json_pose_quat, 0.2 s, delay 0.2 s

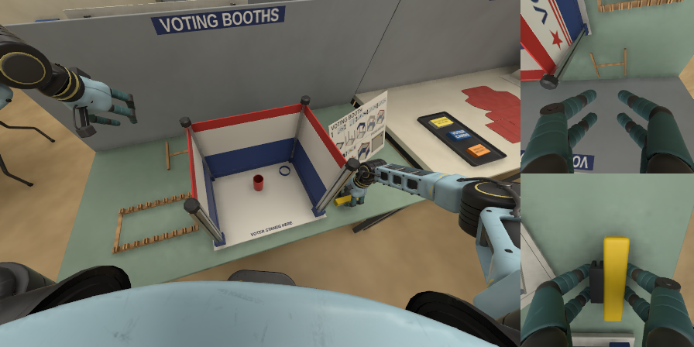R 494 -359 19, 0 0 -100, -93 -37 0, 37, tips 19 -26 130, 19 28 131, -19 27 131, -19 -27 131. L 487 399 432, 52 8 -85, -23 97 -5, 28, tips 18 22 131, 19 -22 132, -19 -22 131, -19 22 131. Base. Camera 124 5 730, 55 4 -83, 7 -100 0
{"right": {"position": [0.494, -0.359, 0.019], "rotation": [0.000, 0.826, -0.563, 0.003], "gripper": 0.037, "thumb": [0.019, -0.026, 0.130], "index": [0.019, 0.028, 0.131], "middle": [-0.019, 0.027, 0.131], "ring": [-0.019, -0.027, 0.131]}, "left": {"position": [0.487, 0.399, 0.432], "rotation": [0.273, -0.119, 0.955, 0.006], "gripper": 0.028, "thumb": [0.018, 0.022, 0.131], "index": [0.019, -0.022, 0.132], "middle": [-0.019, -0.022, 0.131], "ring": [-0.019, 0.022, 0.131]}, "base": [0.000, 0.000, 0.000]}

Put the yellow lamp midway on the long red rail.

{"right": {"position": [0.496, -0.360, 0.073], "rotation": [0.000, 0.824, -0.567, 0.000], "gripper": 0.023, "thumb": [0.019, 0.001, 0.119], "index": [0.019, -0.015, 0.109], "middle": [-0.019, -0.016, 0.108], "ring": [-0.019, 0.015, 0.109]}, "left": {"position": [0.486, 0.399, 0.432], "thumb": [0.018, 0.023, 0.131], "ring": [-0.019, 0.023, 0.131]}}
